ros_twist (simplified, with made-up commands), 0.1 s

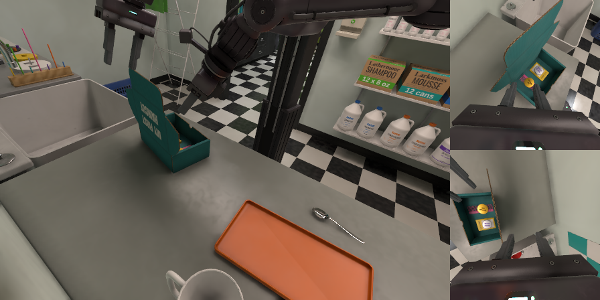R 641 -11 309, 34 0 -94, 94 0 34, 45. L 535 100 216, 29 -48 -83, -81 -59 6, 35. Base. Camera 817 527 475, -57 -54 -62, -74 67 9

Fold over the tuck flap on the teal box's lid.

right_twist: {linear: {x: -0.002, y: -0.008, z: 0.001}, angular: {x: 0.00, y: 0.00, z: 0.00}}
right_gripper: {position: 0.045}
left_twist: {linear: {x: 0.076, y: 0.074, z: 0.040}, angular: {x: -0.27, y: -0.20, z: -0.94}}
left_gripper: {position: 0.035}
cmd_vel: {linear: {x: 0.000, y: 0.000}, angular: {z: 0.00}}
